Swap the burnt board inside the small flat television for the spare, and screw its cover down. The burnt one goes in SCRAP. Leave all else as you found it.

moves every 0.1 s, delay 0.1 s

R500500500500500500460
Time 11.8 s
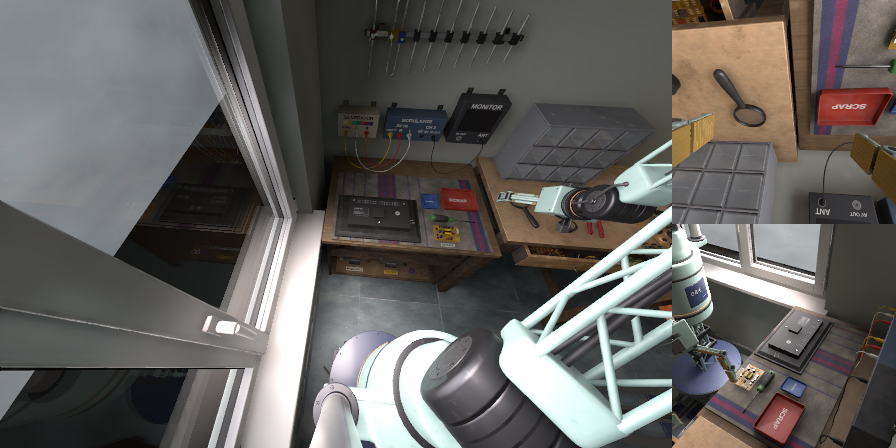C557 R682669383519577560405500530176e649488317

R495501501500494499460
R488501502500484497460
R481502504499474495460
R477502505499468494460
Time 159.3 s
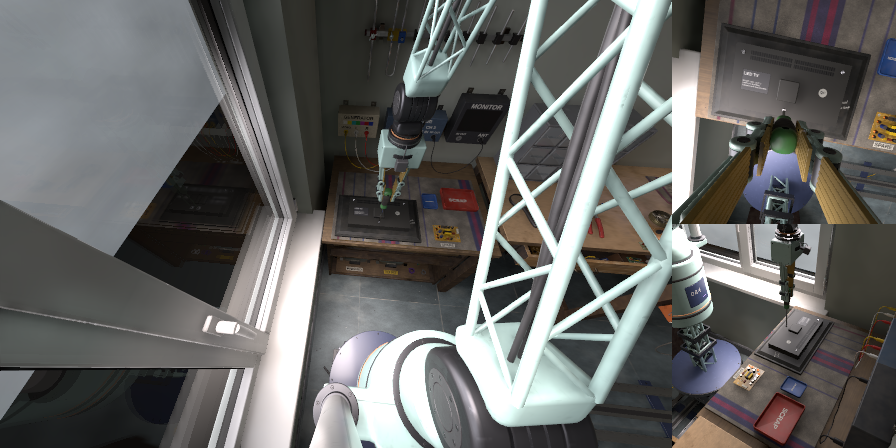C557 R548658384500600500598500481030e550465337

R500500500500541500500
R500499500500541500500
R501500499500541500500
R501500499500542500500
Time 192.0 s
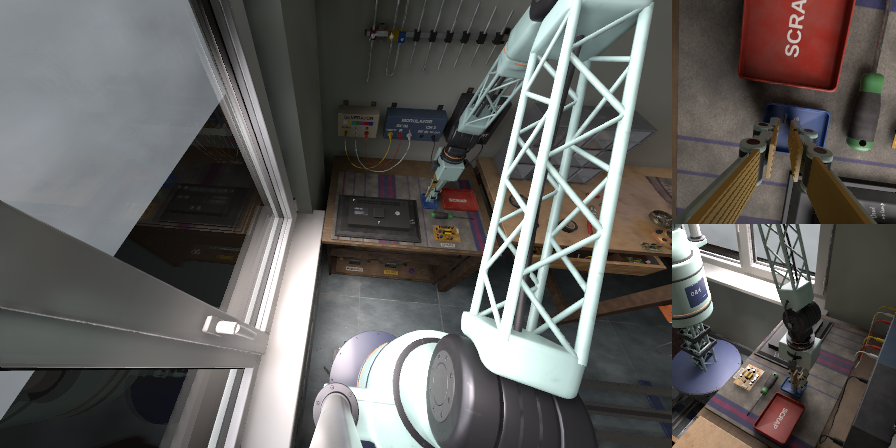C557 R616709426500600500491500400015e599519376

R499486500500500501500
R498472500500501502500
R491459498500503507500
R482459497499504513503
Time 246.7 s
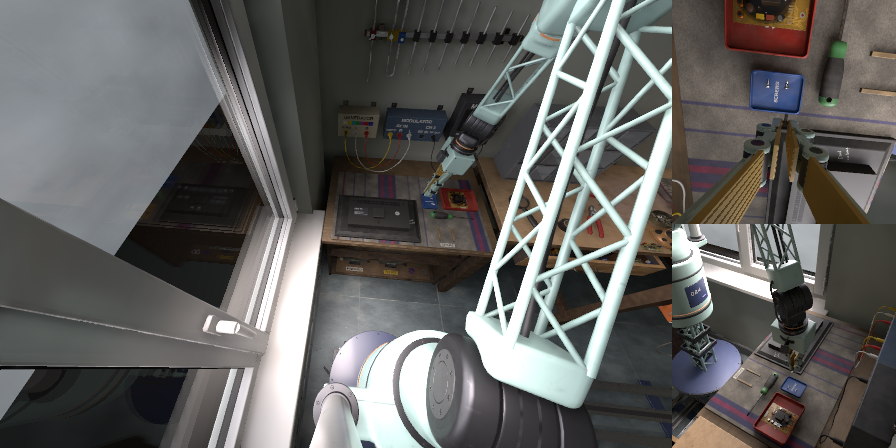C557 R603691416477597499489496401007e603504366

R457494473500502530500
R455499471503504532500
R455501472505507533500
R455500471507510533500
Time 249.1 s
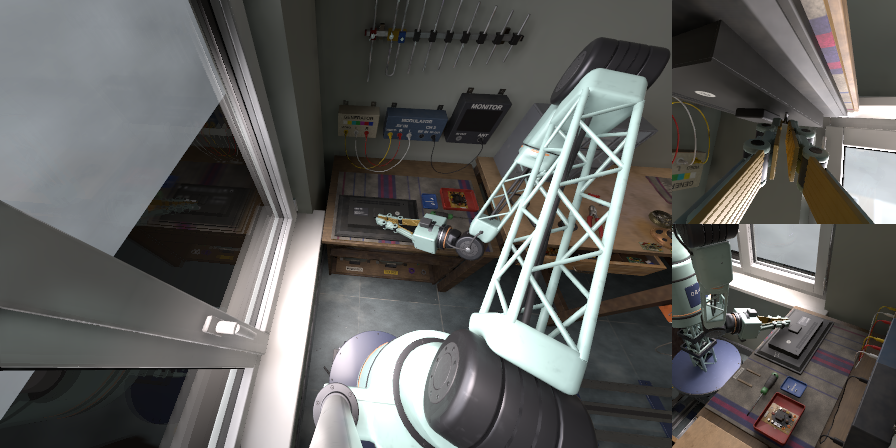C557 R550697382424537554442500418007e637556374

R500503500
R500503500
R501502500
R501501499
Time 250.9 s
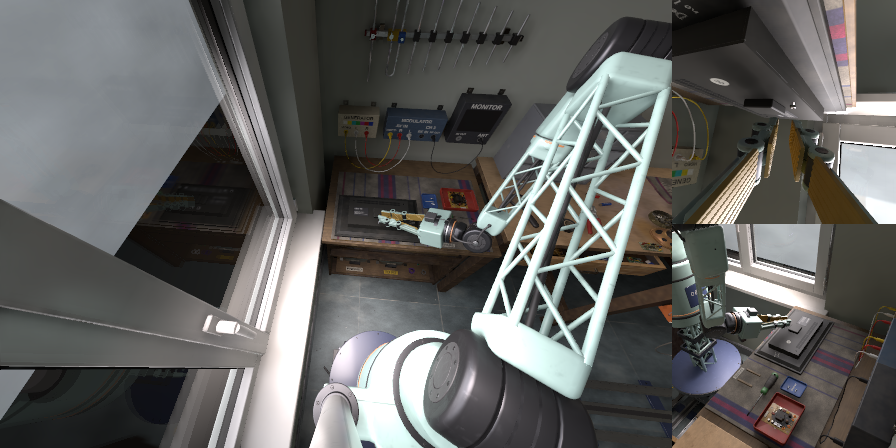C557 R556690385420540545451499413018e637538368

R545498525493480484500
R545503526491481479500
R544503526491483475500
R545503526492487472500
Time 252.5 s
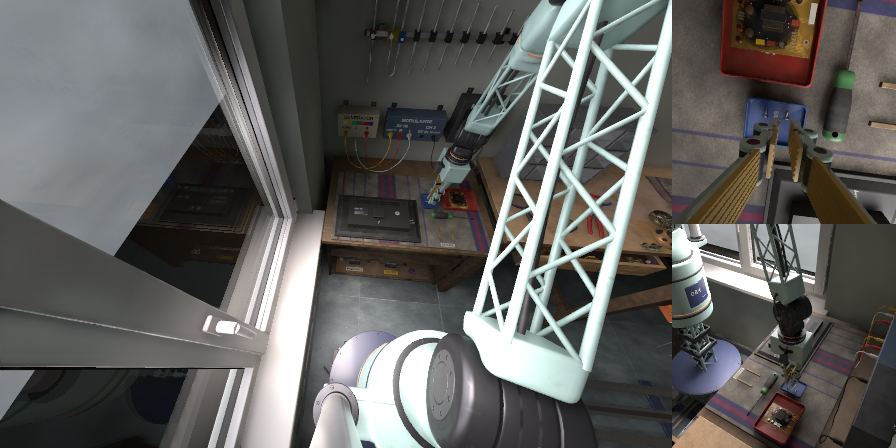C557 R615705419499600500492500400015e600513372

hold
R500501500
hold
hold
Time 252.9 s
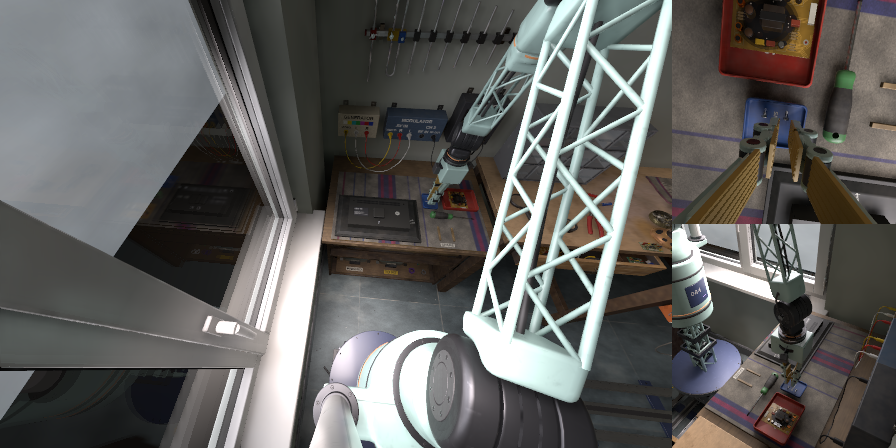C557 R615705418500600500492500400015e600513373

R500505499500498500500
R500509499500497500500
R500510499
R500507499
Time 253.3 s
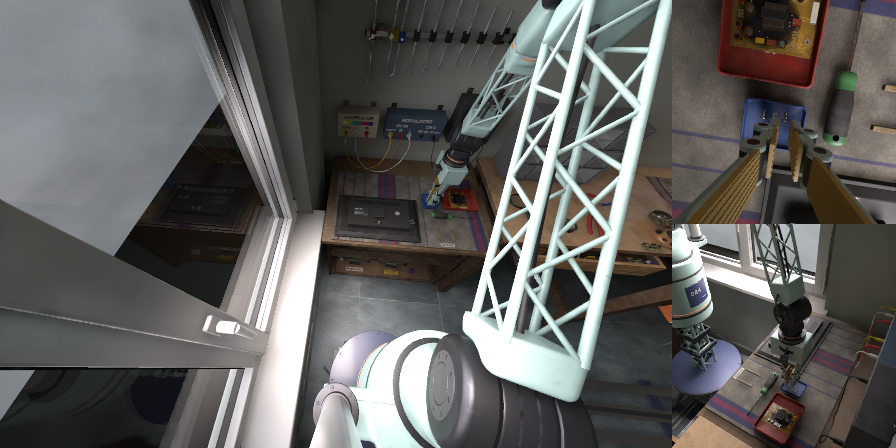C557 R615708418500600500494500400015e600515374

R500504500
hold
hold
R500500499500500500485
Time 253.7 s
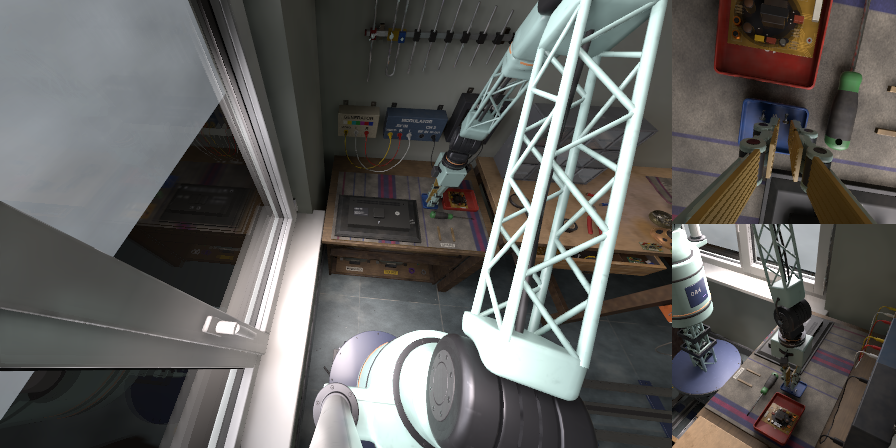C557 R615709418500600500494500400015e600516374

hold
hold
hold
hold
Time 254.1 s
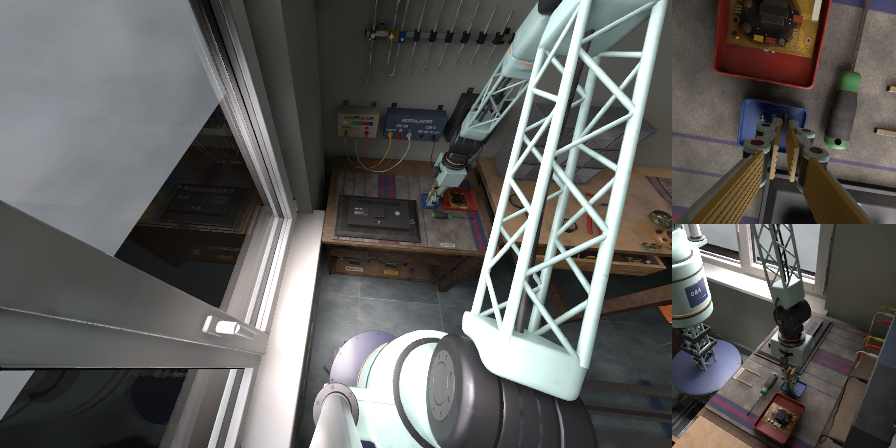C557 R615709418500600500494500400007e600516374

hold
R499487500500501501500
R497473500500502503500
R491460499499504508500
R483459499499506513500
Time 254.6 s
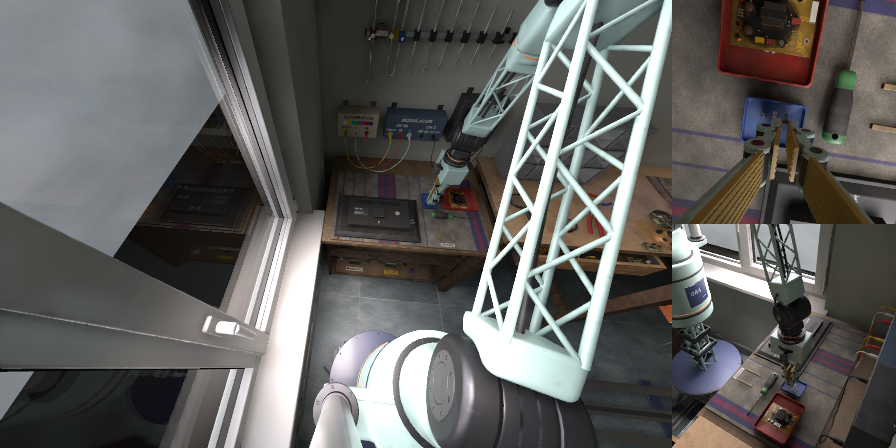C557 R614702418497600501492500400007e600509370

R469467498498506519500
R456480498498505523500
R447492499500504526500
R444496498501505528500
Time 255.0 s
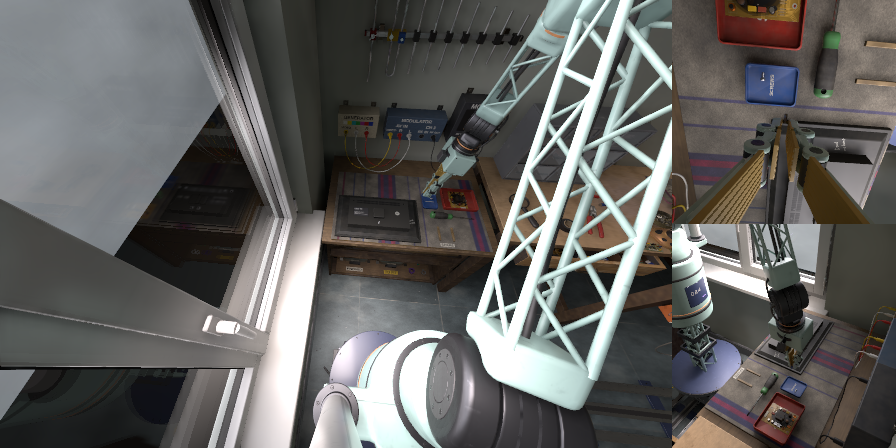C557 R599690417473596499485495401007e603505366

R444499498503507529500
R444500498504508530500
R444500497506509530500
R444500498507511529500
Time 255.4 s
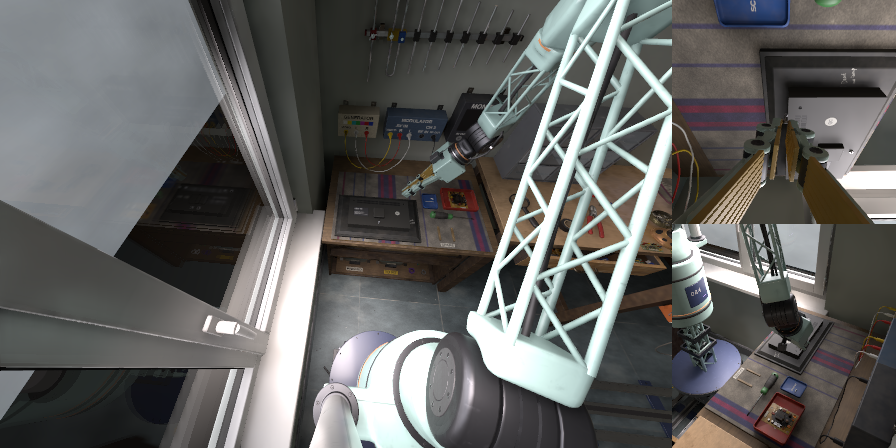C557 R575689415441580506478491403007e609514369

R444501498508513527500
R445501498508514524500
R446500497509515520500
R446500497509515517500
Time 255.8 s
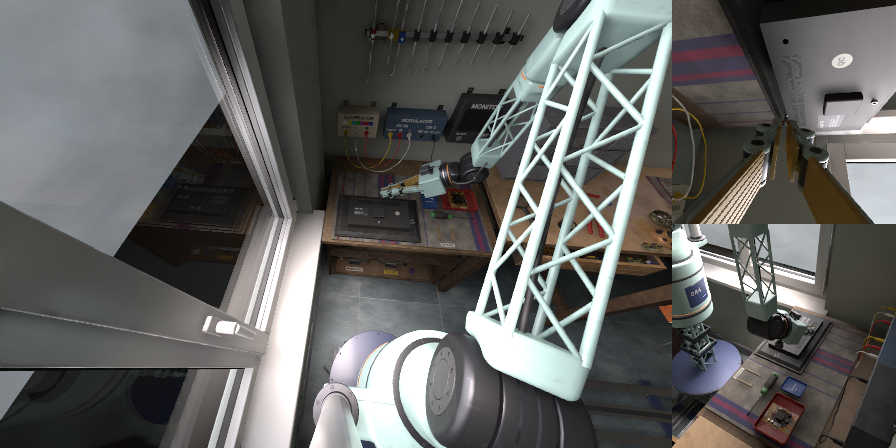C557 R551689415421555526464491407007e610528377

R447504497510514512500
R449508497509513507500
R459510498508511503500
R470510498506508501500
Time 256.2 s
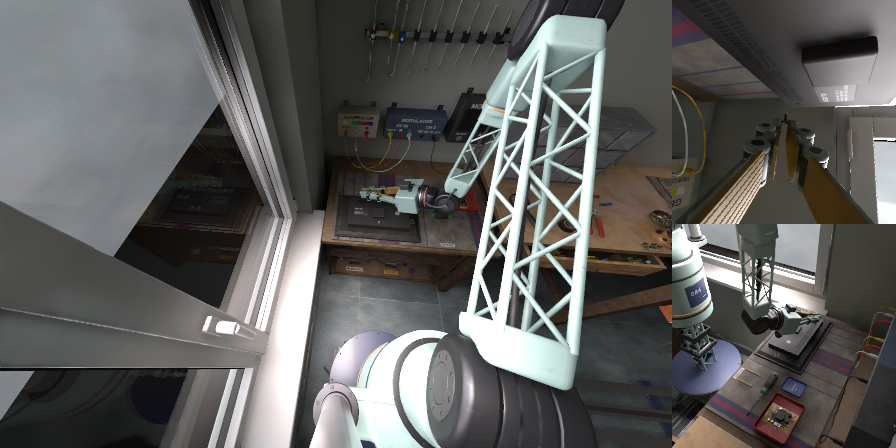C557 R530691413422540548447497415007e598541387

R484510498503504501500
R494508499
R499506500
R500504500
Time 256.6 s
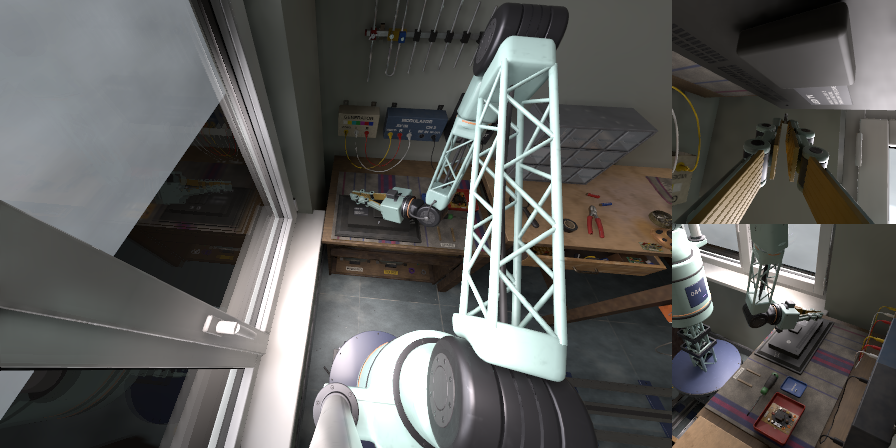C557 R524695413424537554442500419007e593548390

R500502499
hold
hold
hold
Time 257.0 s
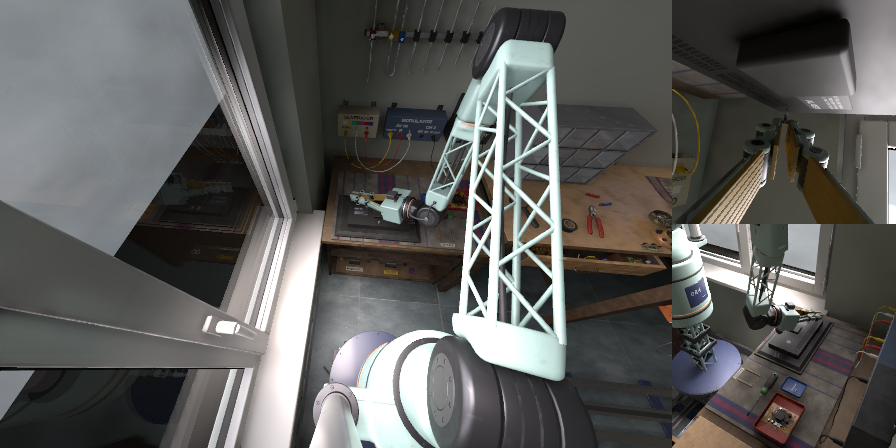C557 R524695413424538553442500418007e593548391

R501501500
R501503500
R501503500
R501503500
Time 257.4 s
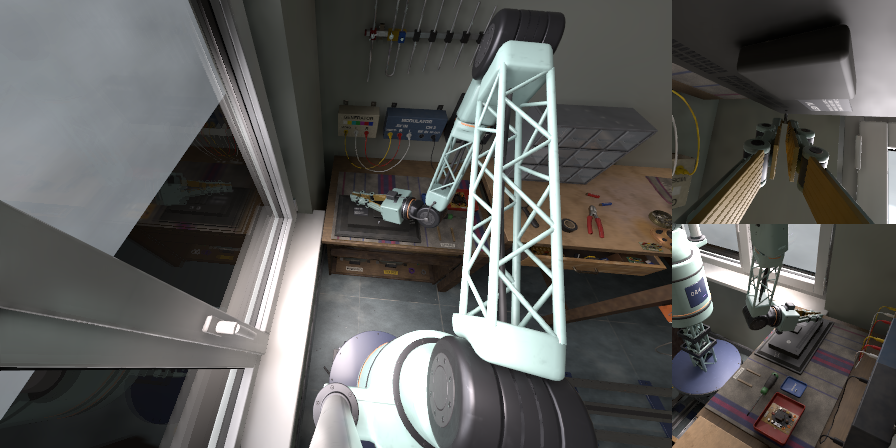C557 R524696413424537553442500418007e594549391

R500502500
R500502500
R500503500
R500503500
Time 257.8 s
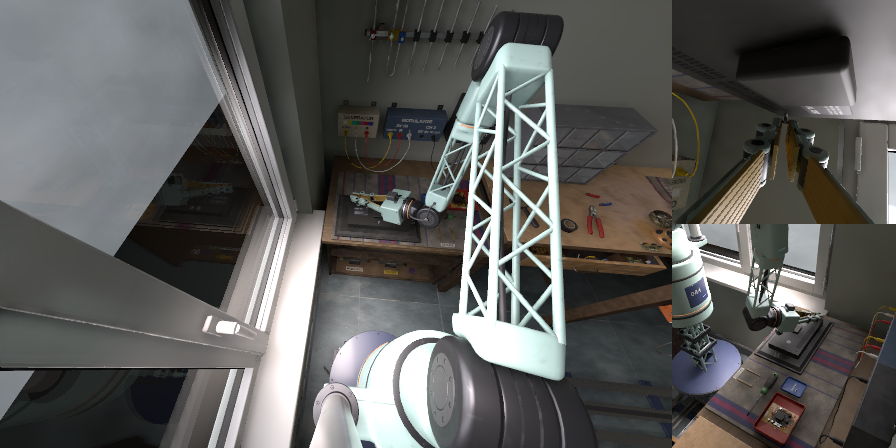C557 R524697413424538553442500418007e594550391

R500502500
R501501499
hold
hold
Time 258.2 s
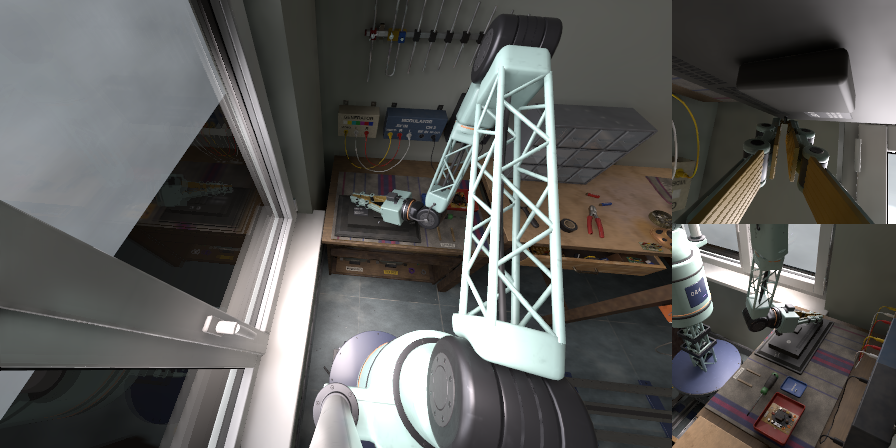C557 R524698413424537553443499418007e595551391

R500500500
hold
R500500500500500500510
hold
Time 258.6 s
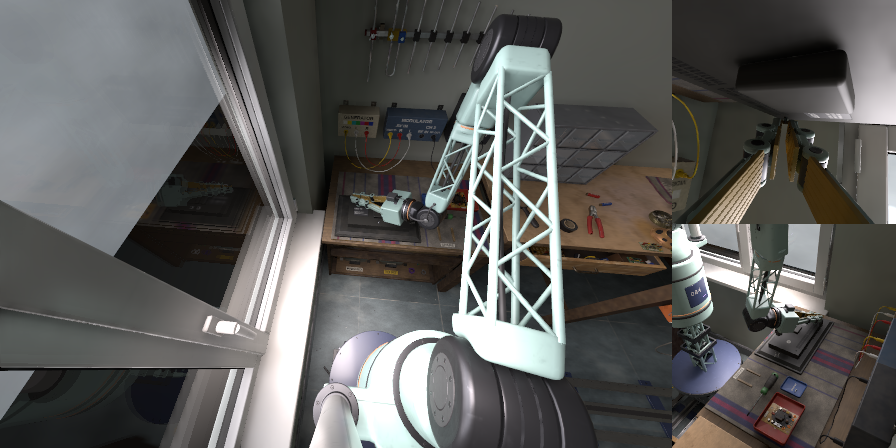C557 R524698413424538553442500418007e594551391

hold
hold
hold
hold
R505489501499499500500
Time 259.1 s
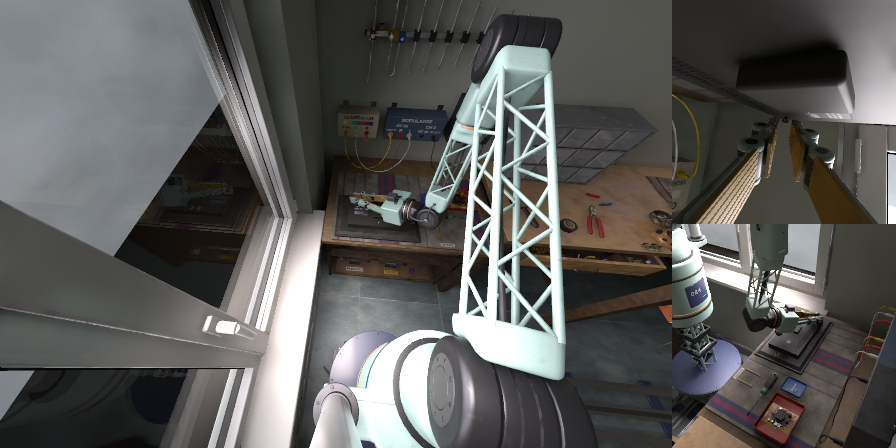C557 R524698413424538553442500418018e594551391

R512478502498497501500
R528475504495493501500
R542482507493489499497
R551491507492486496500
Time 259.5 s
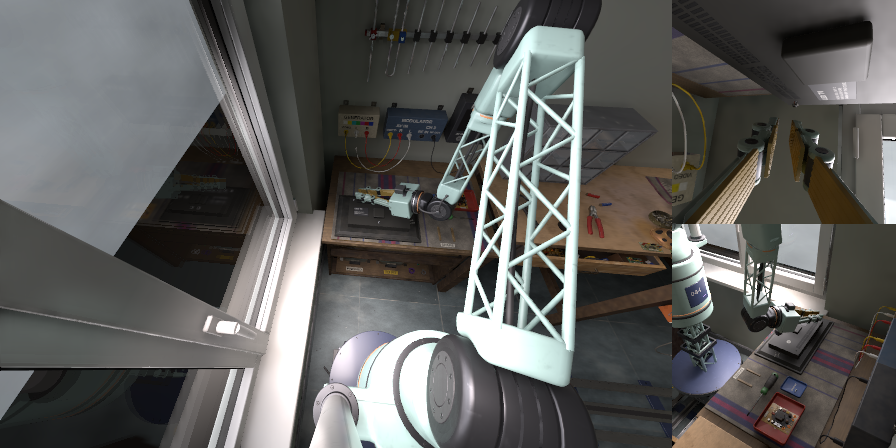C557 R535689414420540544450494414017e605537383

R554499507491485492500
R555503508491486487500
R555502508492486482500
R555502508492487478500
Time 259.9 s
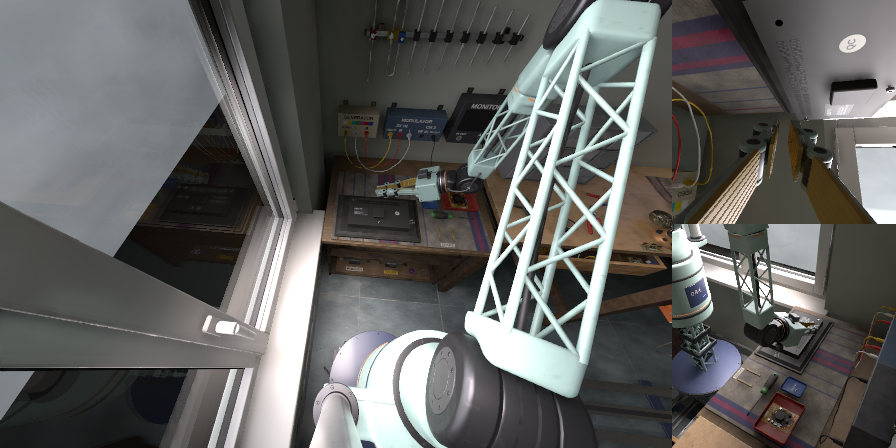C557 R558689417420556521468490406015e614527375

R555503509492489475500
R554503509493491473500
R554502509495492472500
R554502510496494471500
